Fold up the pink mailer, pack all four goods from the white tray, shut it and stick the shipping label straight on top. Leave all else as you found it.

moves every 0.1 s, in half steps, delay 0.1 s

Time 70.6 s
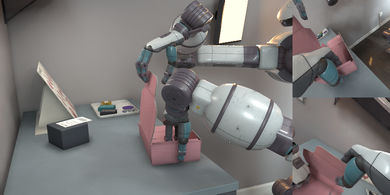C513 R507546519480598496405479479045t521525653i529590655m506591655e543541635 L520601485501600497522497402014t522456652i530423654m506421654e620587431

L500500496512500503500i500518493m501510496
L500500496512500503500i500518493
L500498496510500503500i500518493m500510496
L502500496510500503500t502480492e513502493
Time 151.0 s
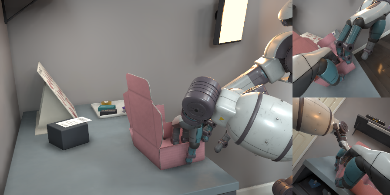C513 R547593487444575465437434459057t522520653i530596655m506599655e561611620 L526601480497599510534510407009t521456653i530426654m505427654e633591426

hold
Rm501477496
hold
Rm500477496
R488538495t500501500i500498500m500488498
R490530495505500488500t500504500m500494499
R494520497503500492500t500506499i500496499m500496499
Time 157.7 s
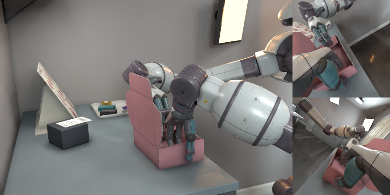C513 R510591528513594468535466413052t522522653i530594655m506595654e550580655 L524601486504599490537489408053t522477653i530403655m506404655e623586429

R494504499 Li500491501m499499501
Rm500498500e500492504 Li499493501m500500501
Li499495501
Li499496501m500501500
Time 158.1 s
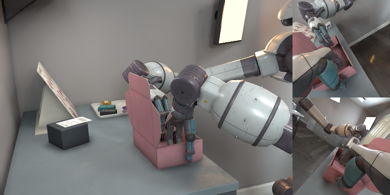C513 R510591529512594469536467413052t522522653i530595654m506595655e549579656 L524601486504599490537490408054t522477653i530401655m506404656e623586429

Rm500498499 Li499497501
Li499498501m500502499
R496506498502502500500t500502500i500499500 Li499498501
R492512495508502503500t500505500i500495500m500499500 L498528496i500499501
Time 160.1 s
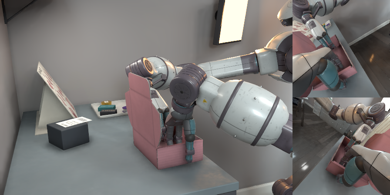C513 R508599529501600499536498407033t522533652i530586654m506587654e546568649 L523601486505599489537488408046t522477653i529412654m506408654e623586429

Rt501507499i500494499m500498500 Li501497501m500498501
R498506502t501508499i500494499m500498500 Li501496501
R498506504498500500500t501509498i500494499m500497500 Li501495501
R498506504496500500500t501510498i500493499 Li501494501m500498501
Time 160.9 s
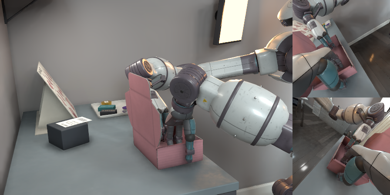C513 R507600530501600496536496407023t522539651i530582654m506583653e546569651 L523601485505599488537487408048t522477653i530410654m506407654e623586429

R496504504496500498500t501512497i499489497m500496499 Li500492502
R496504504496500498500t502513496i499487496m500494498 Li500491502
R495504506494500497500t502514496
R495502506t502515496i500486496m500493498 Li500490501
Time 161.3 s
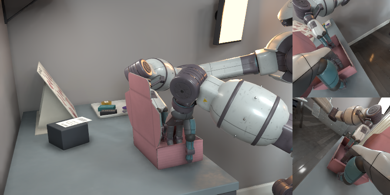C513 R507600531502600493535493407020t522541652i530581654m506582654e547570652 L524601485505599488537487408048t522477653i530410655m506406655e623586429

R495502506496500498500i500485496
R495502506t502515495i500484495
Rt502516495i500484495m501492498 Li500489501
Rt502516495i499484495
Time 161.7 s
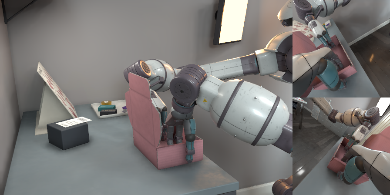C513 R507600532504600491535490407015t522544651i530579654m505580653e547572653 L524601485505599488537487408049t522477653i530409655m506406655e623586429

R498500502t502516495i499484495m501493498 Lm499500500
Rt502517494i499485495m500494498 Li500488500
R498500500t503518494i500486495m500494498 Lm500501499
Rt503518494i500487496m500495499 Li500487500
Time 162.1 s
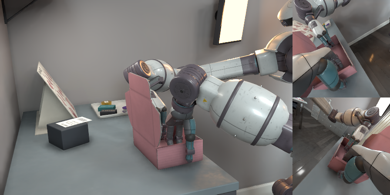C513 R507600532504600491535490407005t522548650i529572653m506574652e547572654 L524601485505599488537487408049t522477653i530409655m505406655e623586429

Rt502513496i500491497m500497499
Rt500504499i500497499m500499500
Rt500499500i500501500m500501500 Li500489501
Li500490502m500500501
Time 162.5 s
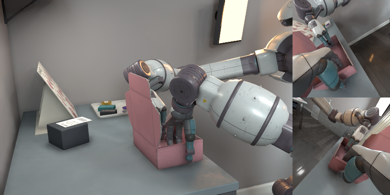C513 R507600532504600491535490407006t522547651i529573653m506574653e547572654 L524601485505599488537487408050t522477653i530406654m506407654e623586429

Rt500500499m500501499
hold
Li501491501
Ri500500499
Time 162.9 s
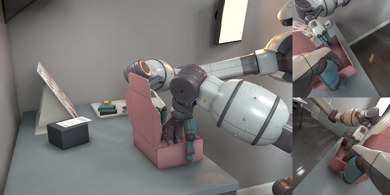C513 R507600532504599491535490407009t521545651i529574653m506575652e547572654 L524601485505599489537488408050t522477653i530406655m506407655e623586429

hold
R498502498t500503499i499500499 Li500492501
R500502496
R501502494 L500516502496500500500
R501502494t500504499
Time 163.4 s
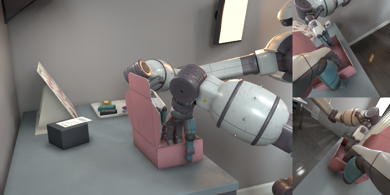C513 R507600532504599491535490407009t521545651i529574652m506575652e547572654 L524601485505599489537488408050t522477653i530406655m506407655e623586429

R501502494i501499500
R499502494
Rt501506498
Rt501507498
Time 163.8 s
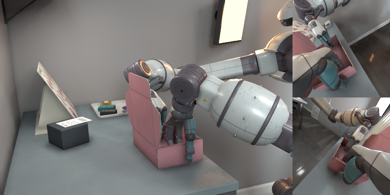C513 R507600531504600491535490407010t521543651i529573652m506575652e547572653 L524601485505599488537487408049t522477653i530407655m506407655e623586429

R500502496
Rt501508497
Rt501507497i500502500m500502500
R500502498t500505498i500504501m500504501
R500502500t500504498
R500500500
R500492502t501504498
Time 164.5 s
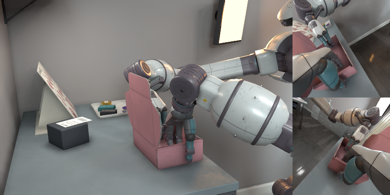C513 R507600532504600491535490407013t521544651i530576653m506578652e547572653 L524601485505599488537487408050t522477653i530407655m506407655e623586429

R498460502
R498430502e492460497
R493416505496500498500t501502499e494458501
R490428515492500497500e497474508 Li500492500
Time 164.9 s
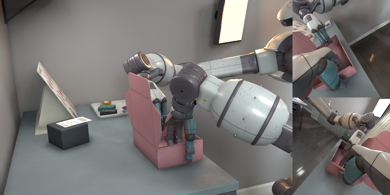C513 R507589532504599490535490407012t522545650i530577653m506579653e547568653 L524601485505599488537487408050t522477653i530407655m506407655e623586429

R483468524486500495500t500498501e506504523
R481506528484500494500t499491503i500503501m500502501
R486518519490500495500t499489503i500505501m500503501 L498516500i501493501
Rt500490503i500505501m500504501
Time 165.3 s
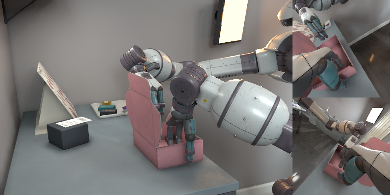C513 R504584537507598481535480408017t522542651i530578653m506579653e547567657 L524601485505599488537487408050t522477653i530406654m506407655e623586429

R498502498t500494502m500503501
Ri500502501
Li500493501
Rt500499500 Li500494501
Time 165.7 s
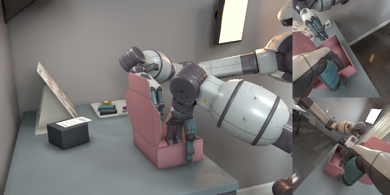C513 R504584537507598481535479409029t521534653i530583655m506583654e548568658 L523601485505599488537488408050t522477653i530406654m506407655e623586429

R496504500
hold
hold
R498504498
Li500494501
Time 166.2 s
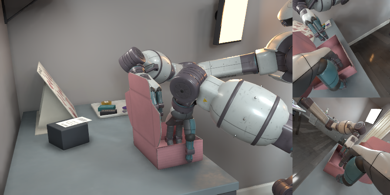C513 R504584537507598481535479409030t521533653i530583655m506583654e548568658 L523601485505599488537487408050t522477653i530406654m506407655e623586429

hold
R496506500
R494516499
R494522497
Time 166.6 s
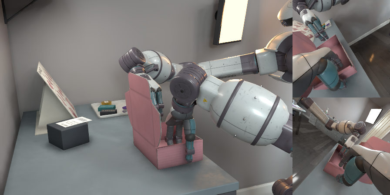C513 R504584537507598481535479409030t521533653i530583655m506583654e548568658 L523601485505599488537487408050t522477653i530406654m506407655e623586429

R496522498
R498524500
R496530500m499501502 Li500495501
R496536500m499502502
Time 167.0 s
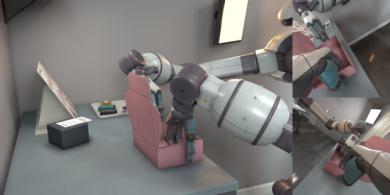C513 R504586537507598480535478409029t521533653i530583655m506582653e548570658 L524601485504599488537487408050t522477653i530406655m506407655e623586429

R496544500m499502503
R496544502
Rm500502504
R494542499i501501500m500502505
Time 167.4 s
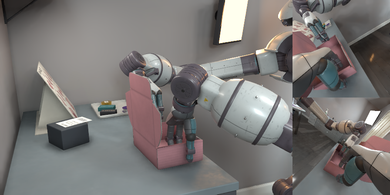C513 R504587537507597478535477409029t521533653i529582655m505582652e548572658 L524601485504599488537487408050t522477653i529406655m506407655e623586429

Rm500503505 Li501496501
Rm500503506
Re503518492
R496544500m500504506e504540480 Li502496501
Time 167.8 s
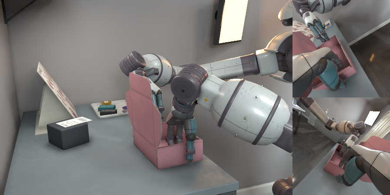C513 R504587537507597477535476409029t521533653i530583655m506582653e548572658 L524601485504599488537487408050t522477653i529407655m506407655e623586429

Rm500504506e507556473
Re507560467
Re510560463
Rm500505506e512562459
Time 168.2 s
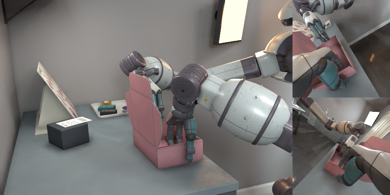C513 R504587537506597476535476410029t521533653i530583655m506582653e550581654 L524601485504599488538487408049t522477653i530407655m506407655e623586429

Re512558459
Li502496500
hold
Rm499506506
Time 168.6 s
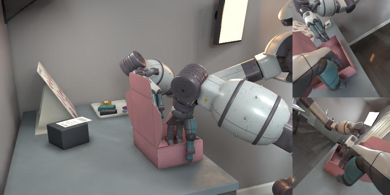C513 R504586537506597476535476410029t521533653i530583655m506582654e551590648 L524601485504599488538487408050t522477653i530406655m506407655e623586429

Re503512490
hold
Rm500506505 Li500497500
Li500498500
